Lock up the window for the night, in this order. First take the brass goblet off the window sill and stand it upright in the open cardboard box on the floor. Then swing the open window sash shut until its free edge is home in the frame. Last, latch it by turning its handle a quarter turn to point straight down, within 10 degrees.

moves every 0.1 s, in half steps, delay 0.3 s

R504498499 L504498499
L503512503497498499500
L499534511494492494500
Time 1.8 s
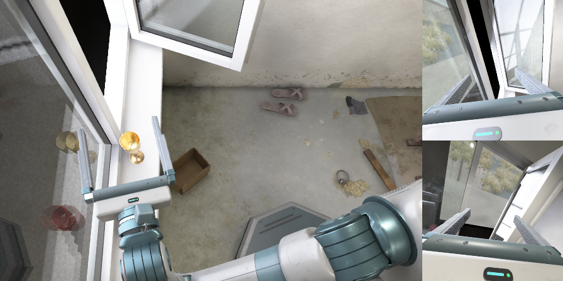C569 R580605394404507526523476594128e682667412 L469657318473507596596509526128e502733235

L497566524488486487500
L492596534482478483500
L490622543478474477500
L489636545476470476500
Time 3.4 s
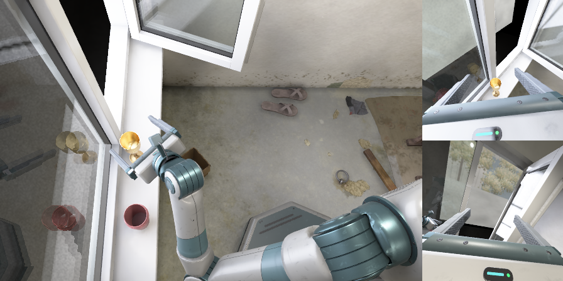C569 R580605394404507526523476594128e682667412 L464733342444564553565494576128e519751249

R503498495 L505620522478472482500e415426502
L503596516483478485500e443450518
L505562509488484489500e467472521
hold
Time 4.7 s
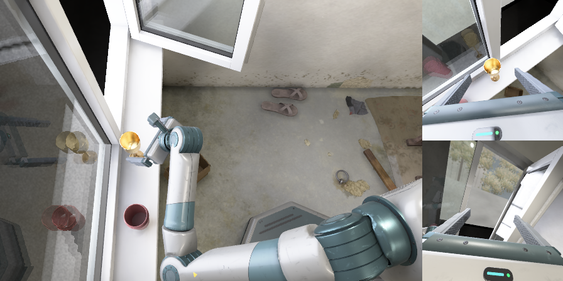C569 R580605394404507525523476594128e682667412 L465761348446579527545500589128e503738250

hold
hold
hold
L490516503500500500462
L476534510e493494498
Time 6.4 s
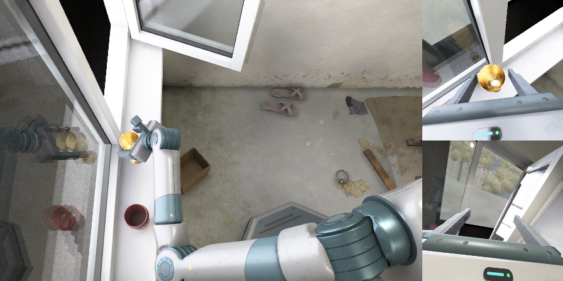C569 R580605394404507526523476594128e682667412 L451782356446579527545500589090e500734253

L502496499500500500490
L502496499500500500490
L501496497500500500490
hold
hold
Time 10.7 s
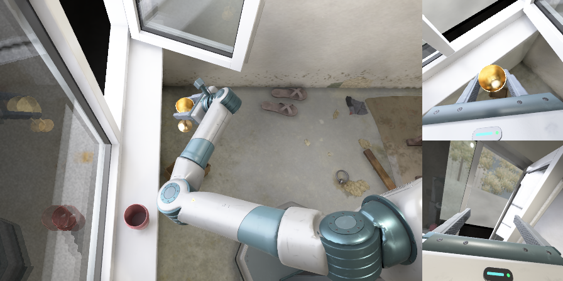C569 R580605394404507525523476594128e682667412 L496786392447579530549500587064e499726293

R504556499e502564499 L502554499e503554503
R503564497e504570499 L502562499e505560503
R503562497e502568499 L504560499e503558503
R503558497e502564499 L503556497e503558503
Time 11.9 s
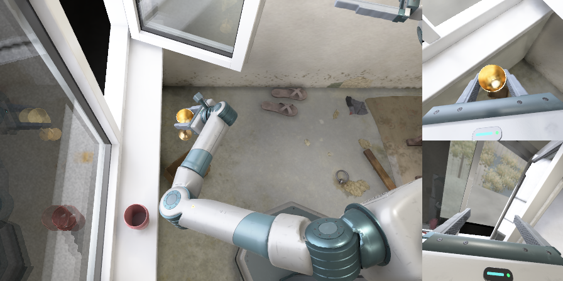C569 R580631394404507526523476594128e682693412 L496812392447579530549500587064e500751293

R503554497e500562500 L501552497e501558502
R503556497e502564499 L501554497e503560501
R503554497e500562500 L502554499e501558504
R503558497e500564500 L502556499e501558504
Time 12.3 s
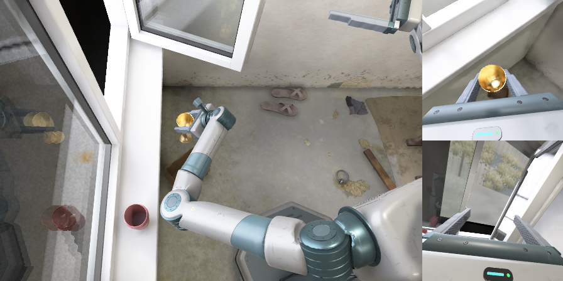C569 R580639394404507526523476594128e682702412 L496820392447579530549500587064e500760293

R501556497e500564500 L504554499e501558504
R502556499e500564500 L502554499e501558504
R501556497e500562500 L502554499e501558502
R503554497e500562500 L501552497e501558502
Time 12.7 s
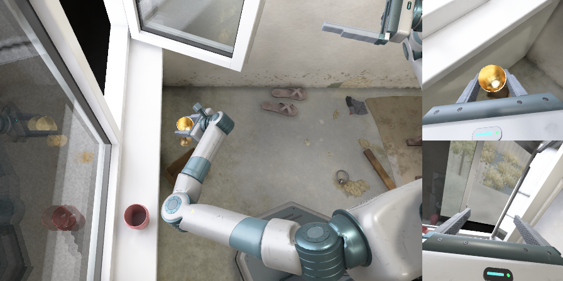C569 R580649394404507526523476594128e682711412 L496830392447579530549500587064e500769293

R503548497e500556500 L501546497e499556503
R503538497e498546501 L501536497e499550503
R503526497 L502524499e499536504
hold
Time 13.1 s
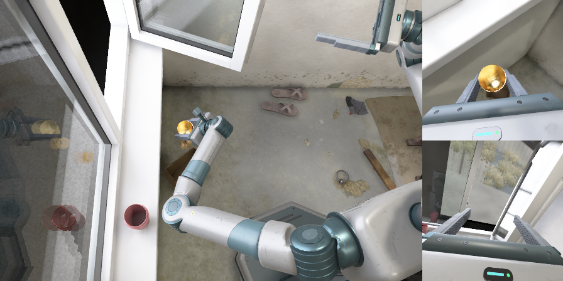C569 R580657394404507525523476594128e682720412 L496838392447579530549500587064e499778293

hold
hold
hold
hold
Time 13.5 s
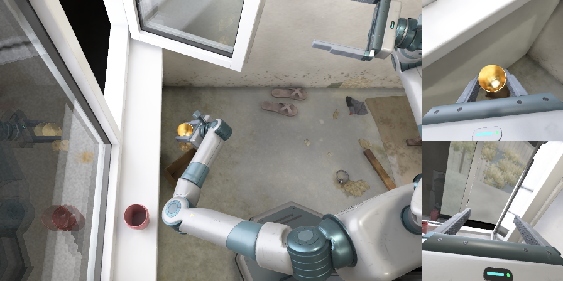C569 R580662394404507525523476594128e682724412 L496842392447579530549500587064e499783293

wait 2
R504502499 L501500497
R504510499e500518500 L501508497e501512502
R504520499e500528500 L502520499e501524502
R502534499e500542500 L502534499e501538502
R501546497e500552500 L502546499e503548503
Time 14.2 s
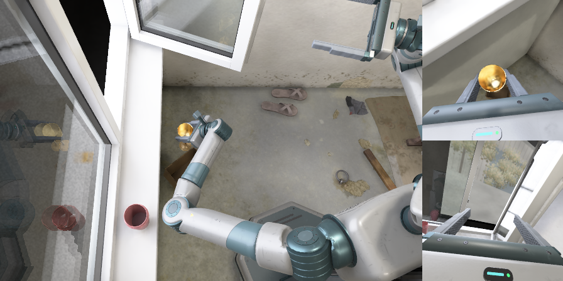C569 R580662394404507526523476594128e682724412 L496843392447579530549500587064e499783293

R501558497e502564499 L502556499e504556501
R503564497e504570499 L501562497e504560501
R503564497e504570499 L502562499e504560501
R504558499e502564499 L502554499e501556502
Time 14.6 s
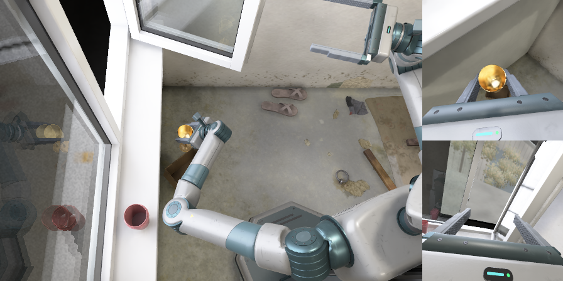C569 R580668394404507525523476594128e682731412 L496849392447579530549500587064e499790293

R503558497e500564500 L502554499e501558502
R503556497e500564500 L502554499e501558502
R501554497e500562500 L501554497e501558502
R502554499e500562500 L501554497e501558502
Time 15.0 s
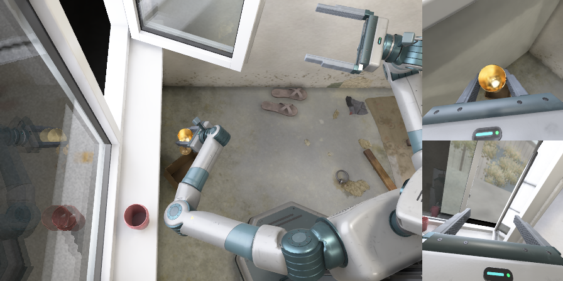C569 R580679394404507526523476594128e682741412 L496860392447579530549500587064e500799293

R502556499e500562500 L502554499e501558502
R503558497e502566499 L502556499e503560501
R503556497e500562500 L500552500e503558501
R503552497e500560500 L502550499e501556502
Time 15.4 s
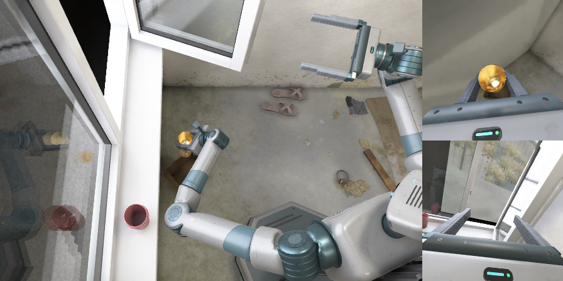C569 R580687394404507525523476594128e682750412 L496868391447579530549500587064e500808293

R504552499e500560500 L500550500e501556502
R502552499e500560500 L502552499e501556502
R502554499e500560500 L501552497e501556502
R501556497e502562499 L502554499e501558502
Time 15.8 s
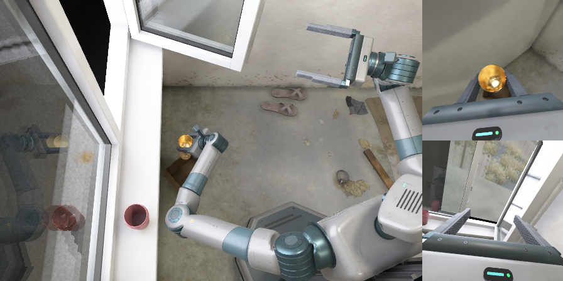C569 R580697394404507525523476594128e682759412 L496878392447579530549500587064e500817293

R503558497e502564499 L501556497e501560502
R503558497e502564499 L502556499e501560502
R504556499e500564500 L502556499e501560502
R502554499e500560500 L502552499e501558502
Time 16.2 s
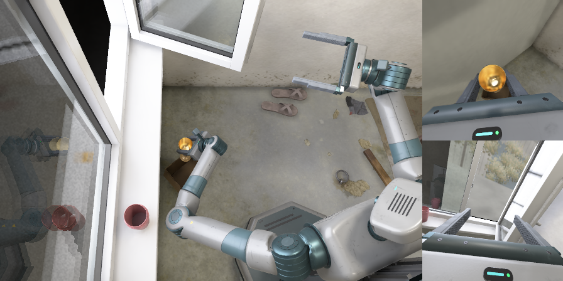C569 R580705394404507525523476594128e682768412 L496886391447579530549500587064e500826293

R501548497e498554501 L500546500e499556503
R501538497e498544501 L500534500e499548503
R503524497e498532501 L499522498e499534503
hold
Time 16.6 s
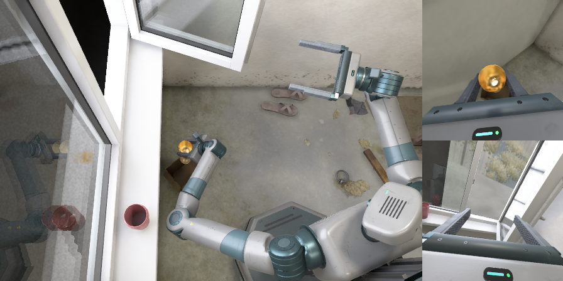C569 R580714394404507526523476594128e682777412 L496895392447579530549500587064e500835293

hold
hold
hold
L510520499500504500500e500500500
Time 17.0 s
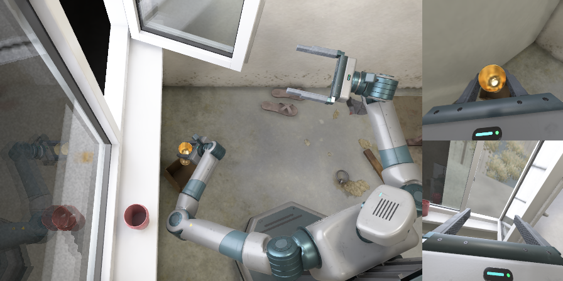C569 R580718394404507525523476594128e682781412 L496899391447579530549500587064e499840293

L516544499502508499500e498496501
L518580498502510499500e496492508
L514606498502508499500e500488519
L510628499500506500500e507488536
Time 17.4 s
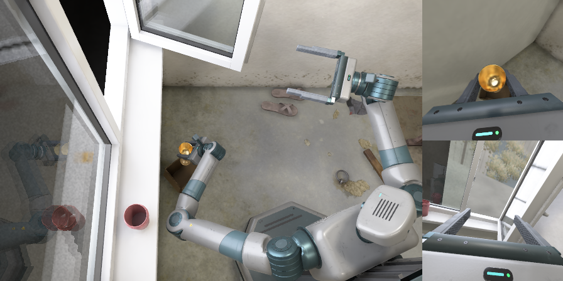C569 R580718394404507525523476594128e682781412 L497902391447579531550500586064e499839293

L508638500e515490548
L506644498e526498557
L503644497500502500500e538508559
L501644497e551518562
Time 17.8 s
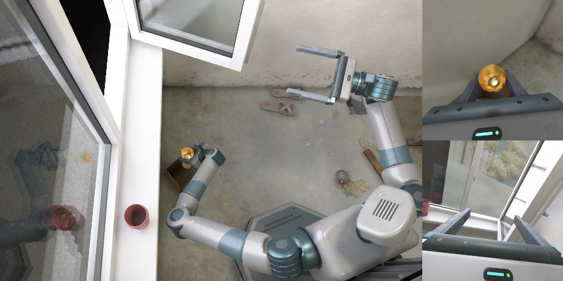C569 R580718394404507526523476594128e682781412 L499921392448579533554500584064e500838297

L501644497e563530562
L500638500e577542558
L500632500e588552552
L502614499e588554541
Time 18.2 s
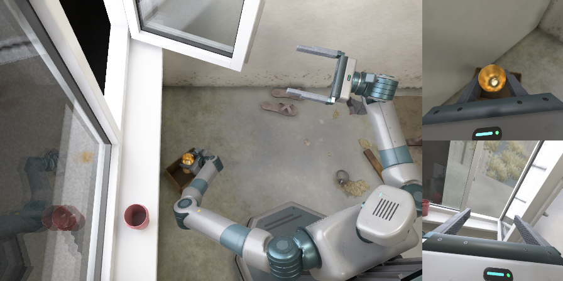C569 R580719394404507526523476594128e682781412 L499945391448579534554499584064e506840306

R501498497 L501594497e585550532
L503576497e578542528
L501558497e572532528
L501538497e551520522
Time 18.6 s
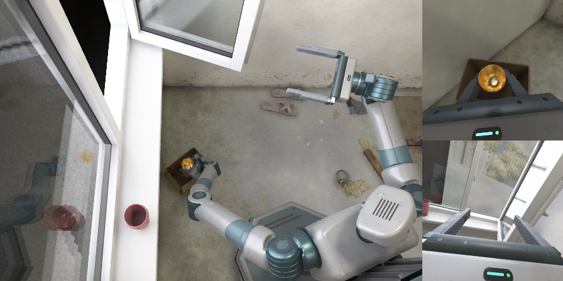C569 R580719394404507526523476594128e682781412 L499965392449579534554500584064e520848313

hold
hold
hold
hold
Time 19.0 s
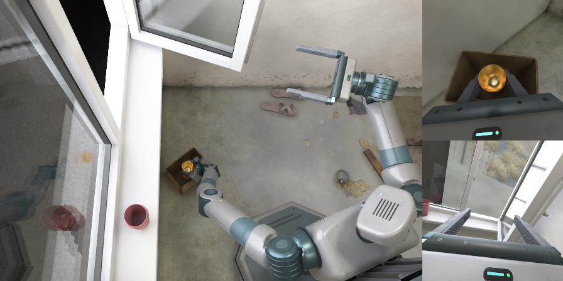C569 R580719394404507526523476594128e682781412 L499973391449579534554500584064e528852317

hold
hold
hold
L501498502
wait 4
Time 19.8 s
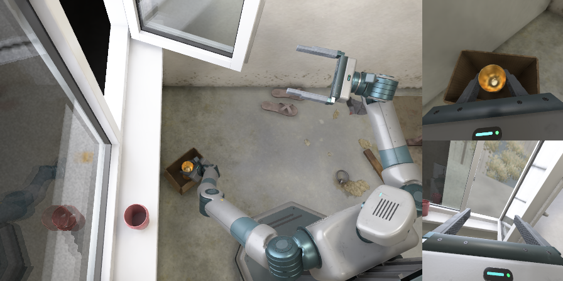C569 R580719394404507526523476594128e682781412 L499973391449579534554500584064e529852317

L499498498
L499502498
L499508498e522506510
L502510499e528506514
L500512500e530508516
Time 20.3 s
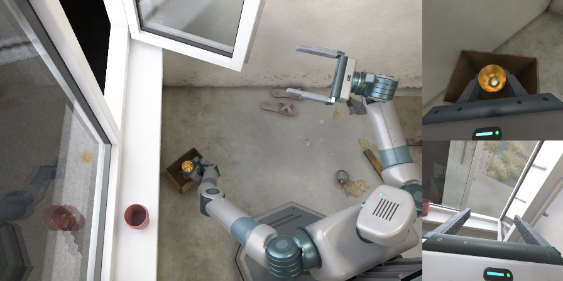C569 R580719394404507525523476594128e682781412 L499974392449579534554500584064e529852317

L500510500e531508513
L499512498e533512511
L501496497e504502501
Le499504496
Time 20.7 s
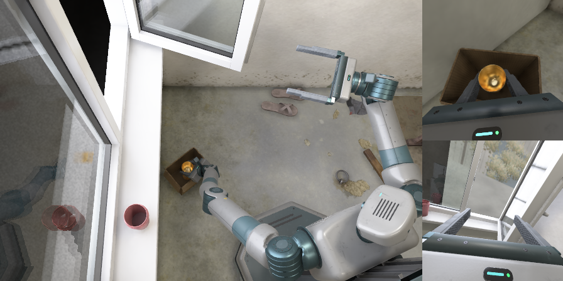C569 R580719394404507526523476594128e682781412 L499976392449579534554500584064e533853319

hold
hold
hold
hold
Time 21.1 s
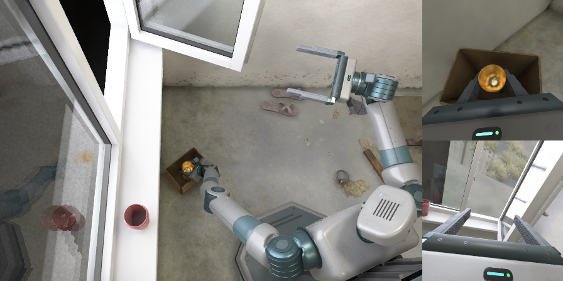C569 R580719394404507525523476594128e682781412 L499976392449579534554500584064e533853319

L500496500500500500515
hold
hold
hold
hold
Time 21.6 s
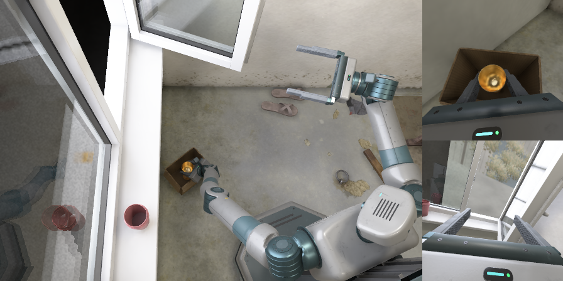C569 R580719394404507525523476594128e682781412 L499976392449579533554500584079e533853319

L503484497
L506466494
L510440491
L515418489
L520400485
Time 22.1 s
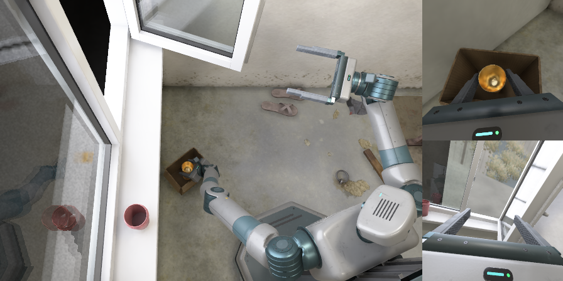C569 R580719394404507525523476594128e682781412 L499975392449579533554500584079e531852319

L526388483e407426485
L529390480e421430487
L531396480e434436489
L528416481
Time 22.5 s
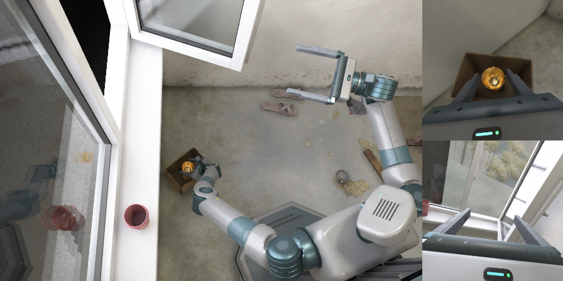C569 R580719394404507525523476594128e682781412 L502960390449579534554500584079e515842316

L522434485
L513458489
L506476494
hold
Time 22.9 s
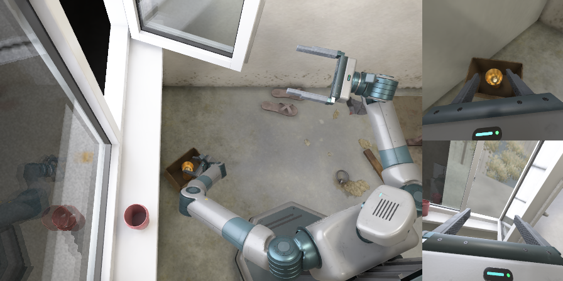C569 R580719394404507525523476594128e682781412 L506947387449579534554499584079e506833314

hold
hold
L512484513496504501460
L527470525491510505460
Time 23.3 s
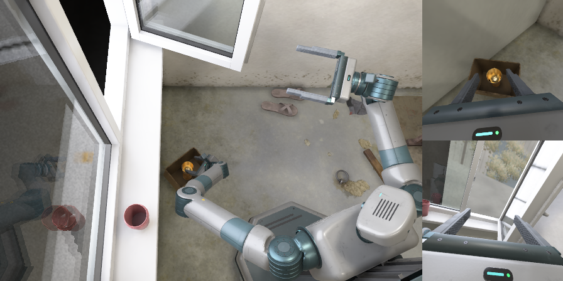C569 R580719394404507525523476594128e682781412 L507943386449579534554500584079e505832313

L548448546486516509460
L564432557481522512460e530462570
L574418569477526514500e539454584
L578408576476528516500e547446590
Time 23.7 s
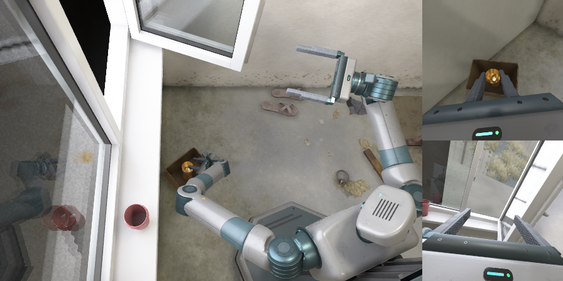C569 R580719394404507526523476594128e682781412 L510940389449579533558504582031e506830317

L579404578476530516500e551444589
L579402578476530518500
L577400578476530518500
L575398579476532518500
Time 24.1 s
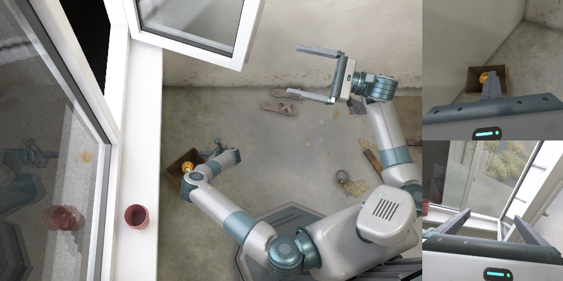C569 R580719394404507526523476594128e682781412 L522927401447579531568518571000e512822330

L573396580476532518500
L571394580477532520500
L569392579477532520500
L569390579477532522500
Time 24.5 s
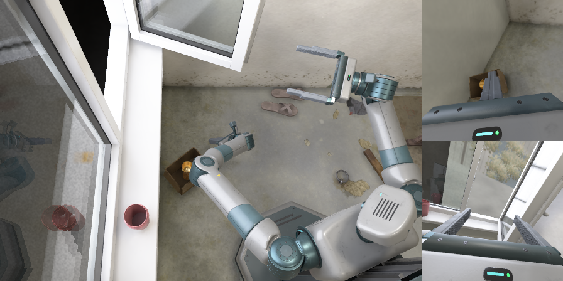C569 R580719394404507526523476594128e682781412 L534911413445578530577534555000e521813342

L564388578477532522500e578430561
L564388576477532522500e578430555
L560384578479534521500e577428551
L558384576479534521500
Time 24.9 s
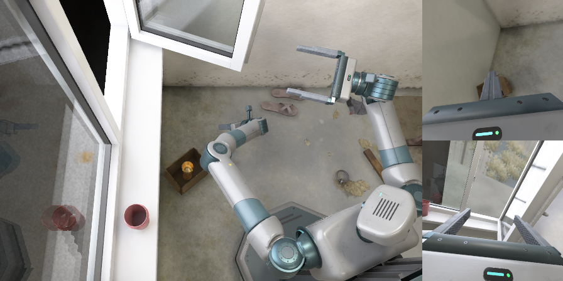C569 R580719394404507526523476594128e682781412 L545894426441575531580549535000e532802353

L553380576480536523500
L549378577482536522500
L547376575483536524500
L542374575484536524500
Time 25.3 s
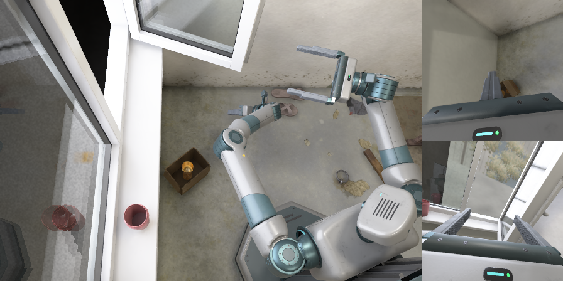C569 R580719394404507526523476594128e682781412 L556874440438571534577563511000e544790360

L540372573484536524500
L535368573485538526500
L530366570485538526500
L524364570488540527500
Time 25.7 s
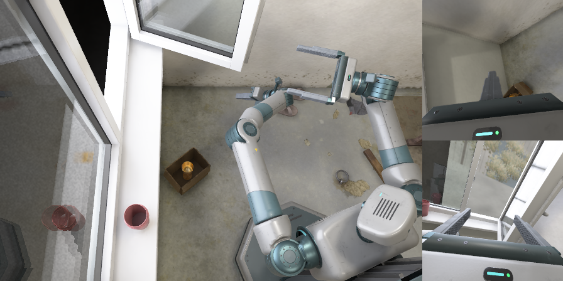C569 R580719394404507526523476594128e682781412 L563854452436566540568572490000e553779364

L519362567489540526500
L515362567489540526500
L510358564491540526500
L505358561491542526500
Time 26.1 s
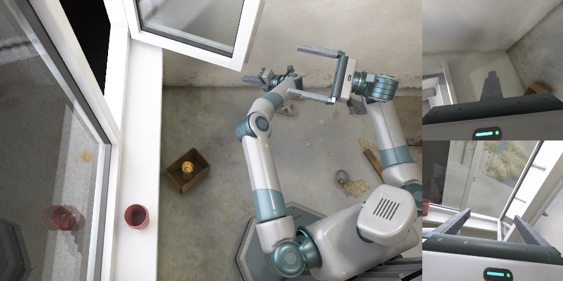C569 R580719394404507526523476594128e682781412 L567833463437560549553580471000e560768365

L497356558493542525500
L492356555495542525500
L487362550497540524500
L483370545498538521500
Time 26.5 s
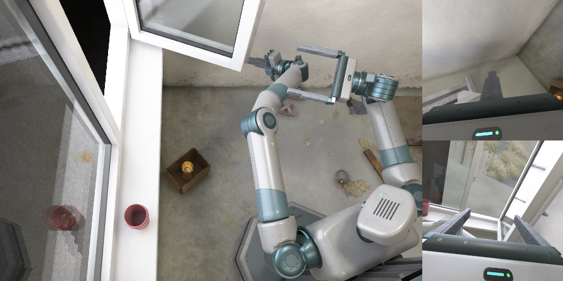C569 R580719394404507525523476594128e682781412 L568811473441554560533584457000e562756364

L484392535500532519500
L484416524500524515500
L490448514500516508500
L495474506501508504500
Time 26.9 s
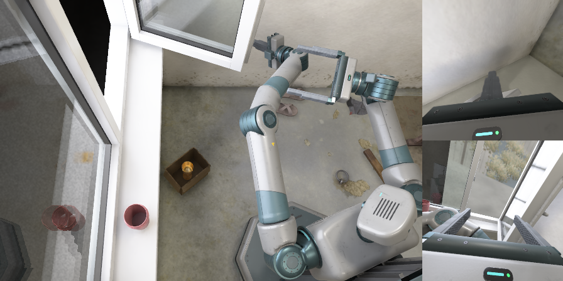C569 R580719394404507525523476594128e682781412 L565792481448548570514586451000e558746361

hold
hold
hold
hold
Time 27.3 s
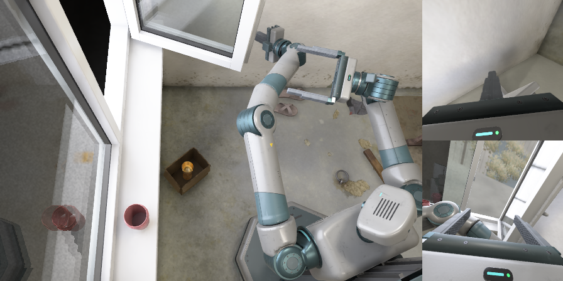C569 R580719394404507525523476594128e682781412 L564787482450547573509587451000e556744359

hold
L496498495
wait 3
L501498496
hold
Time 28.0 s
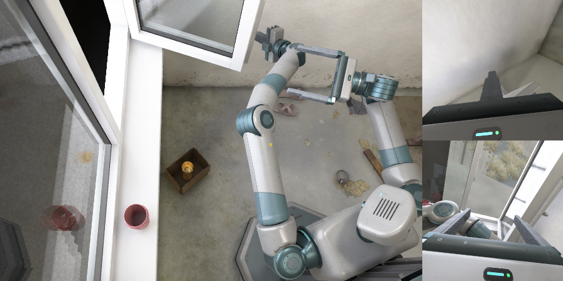C569 R580719394404507525523476594128e682781412 L564787482450547573509587451000e556743359

hold
L493498477500498500500
L489498457500496500500
L483496438500494500500
L480496429500492500500e463466476
L477496428500492500500
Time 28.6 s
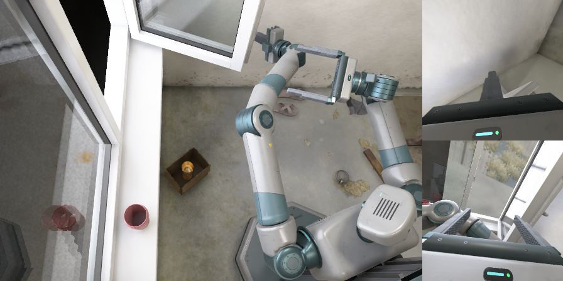C569 R580719394404507525523476594128e682781412 L563788479449547573510587451000e554742358

L477498426500490500500
L467498416500488500500
L461498401500488500500
L449498386500486500500
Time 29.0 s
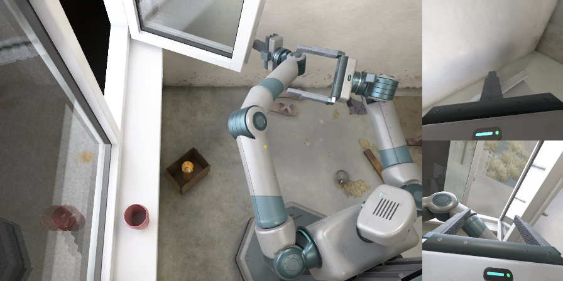C569 R581719394404507525523476594128e682781412 L560787468446546570512587452000e547736354

L441498374499484498500
L433498366499484498500
L428498365497482499500
L423498367498482501500
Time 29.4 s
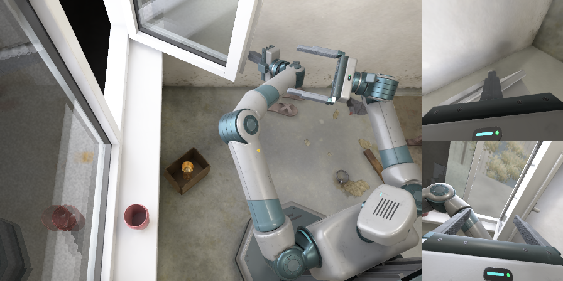C569 R580719394404507525523476594128e682781412 L553787450441546567515587453000e538731347

L417500371498482501500e430474436
L412500373498482501500
L407500376500482500500
L402498382500480500500
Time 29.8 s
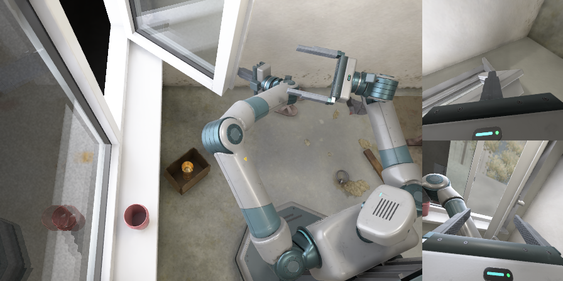C569 R580719394404507525523476594128e682781412 L540787430436546561519587454000e526726337

L395500386500480500500
L391498394500480500500e427498420
L386498398498480501500e427502416
L380498406498480501500e429506413
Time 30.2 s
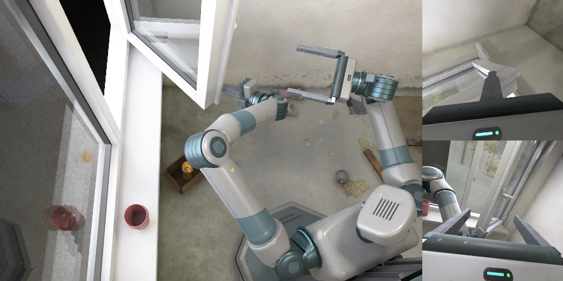C569 R580719394404507525523476594128e682781412 L525787412430546554524587457000e513723325

L378498411500480500500e430512411
L374500418500480500500e433518412
L371498423500482500500e436522409
L367498431500482500500e441526412
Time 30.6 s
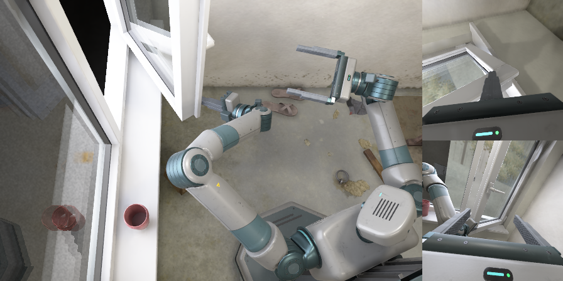C569 R580719394404507525523476594128e682781412 L505787397425546547528587459000e502724311

L367498437500482500500e444532417
L374498447500482500500e443550426
L383498455500484500500e449558438
L394498464500486500500e461548449
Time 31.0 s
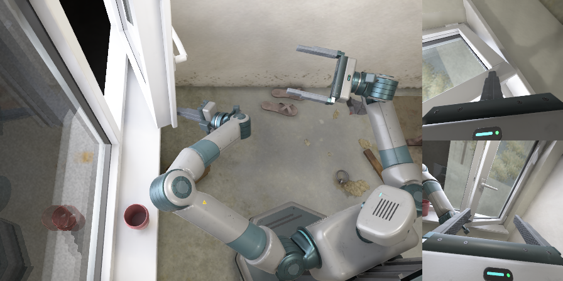C569 R580719394404507525523476594128e682781412 L487787388421547540532587462000e492727296

L403498472500488500500
L416496478501488502500
L425496482501490502500e482530476
L435498487501492502500e483536485
